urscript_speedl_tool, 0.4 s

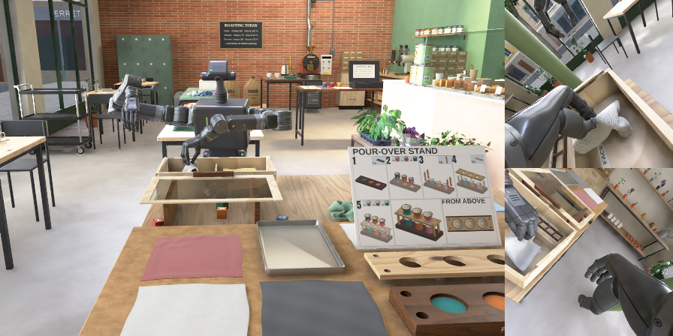R -523 338 1959, 1 100 0, 14 0 -99, 36, tips 15 21 124, 21 72 125, 4 72 125, -13 73 121, -28 75 109. L -281 481 1902, -18 98 -1, 98 18 5, 2, tips 14 -35 125, 22 -51 126, 5 -53 127, -12 -48 122, -28 -49 109. Base. Camera 1391, 0 26 97, 100 0 0

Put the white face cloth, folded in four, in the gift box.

speedl(in_tool([0.000, 0.000, 0.000, 0.00, 0.00, 0.00]), a=5) # right
rq_move(159) # right
set_thumb([0.000, 0.000, 0.000]) # right
set_index([0.000, 0.000, 0.000]) # right
set_middle([0.000, 0.000, 0.000]) # right
set_ring([0.000, 0.000, 0.000]) # right
set_little([0.000, 0.000, 0.000]) # right
speedl(in_tool([0.002, 0.067, 0.042, 0.09, -0.02, 0.00]), a=5) # left
rq_move(255) # left
set_thumb([0.000, 0.000, 0.000]) # left
set_index([0.000, 0.000, 0.000]) # left
set_middle([0.000, 0.000, 0.000]) # left
set_ring([0.000, 0.000, 0.000]) # left
set_little([0.000, 0.000, 0.000]) # left
set_base([0.000, 0.000, 0.000])
